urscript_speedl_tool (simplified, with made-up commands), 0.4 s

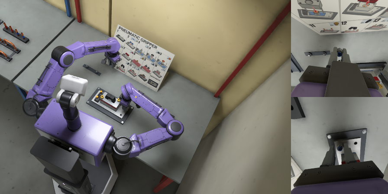R 74 1488 691, 0 100 0, -46 0 -89, 30. L -30 1449 970, 0 100 0, 71 0 -70, 17. Base. Camera 1547, 12 88 45, 99 -13 0

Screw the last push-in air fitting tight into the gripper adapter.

right: speedl(in_tool([0.016, -0.009, -0.173, 0.00, 0.00, 0.00]), a=5)
right: rq_move(174)
left: speedl(in_tool([-0.103, 0.155, -0.079, 0.00, 0.00, -0.50]), a=5)
left: rq_move(254)
set_base([0.000, 0.000, 0.000])
